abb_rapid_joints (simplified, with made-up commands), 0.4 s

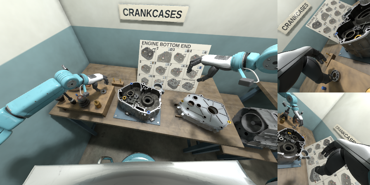R joints 64 82 -54 122 90 -41 -2, 473 -277 303, 22 19 -96, 74 60 29, 46, tips 15 16 124, 21 77 125, 4 77 125. L joints 46 52 -49 103 52 -47 4, 554 230 142, 21 -1 -98, -79 59 -18, 50, tips 15 -14 124, 24 -79 126, 6 -79 125. Torso joints 315. Base. Camera 140 -2 603, 61 -1 -79, -2 -100 0
T_ROB_R: MoveAbsJ [64.5,82.4,-54.2,121.8,90.0,-41.4,-1.7], v10, fine, tool0;
T_ROB_R: g_MoveTo 45.7;
T_ROB_R: Set_thumb [15.1,16.4,124.4];
T_ROB_R: Set_index [21.1,77.3,125.3];
T_ROB_R: Set_middle [4.1,77.0,125.3];
T_ROB_L: MoveAbsJ [46.5,51.7,-49.0,103.0,51.8,-47.2,4.5], v10, fine, tool0;
T_ROB_L: g_MoveTo 49.9;
T_ROB_L: Set_thumb [15.2,-14.1,124.3];
T_ROB_L: Set_index [23.6,-79.1,125.6];
T_ROB_L: Set_middle [6.1,-78.9,125.3];
Set_torso [315.3];
Set_base [0.0,0.0,0.0];

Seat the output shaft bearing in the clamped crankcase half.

T_ROB_R: MoveAbsJ [64.4,82.4,-54.2,121.7,90.1,-41.4,-1.8], v10, fine, tool0;
T_ROB_R: g_MoveTo 46.2;
T_ROB_R: Set_thumb [15.2,16.1,124.4];
T_ROB_R: Set_index [21.0,77.4,125.3];
T_ROB_R: Set_middle [4.2,77.2,125.4];
T_ROB_L: MoveAbsJ [46.5,51.1,-49.3,101.9,52.1,-47.0,3.9], v20, fine, tool0;
T_ROB_L: g_MoveTo 50.3;
T_ROB_L: Set_thumb [15.3,-13.9,124.3];
T_ROB_L: Set_index [23.6,-79.0,125.6];
T_ROB_L: Set_middle [6.0,-79.1,125.4];
Set_base [-0.2,0.2,0.0];
